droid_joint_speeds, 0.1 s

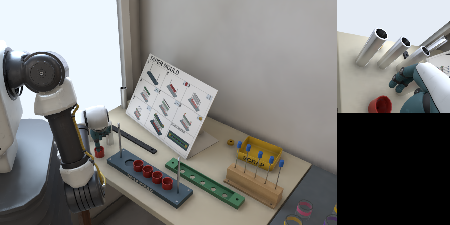R joints -24 11 124 6 -63 6, 319 -263 845, 0 0 -100, 100 1 0, 55, tips 15 12 124, 24 82 126, 6 82 126, -10 40 66, -22 39 59. Torso joints 431. Base. Camera -787 -350 1729, 81 -14 -56, -16 -99 1

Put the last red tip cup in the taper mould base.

[0.00, 0.00, 0.00, 0.00, 0.00, 0.00, 0.43, 0.000, 0.000, 0.000, 0.000, 0.000, 0.000, 0.000, 0.000, 0.000, 0.000, 0.000, 0.000, 0.000, 0.000, 0.000, 0.000, 0.000, 0.000, 0.00]
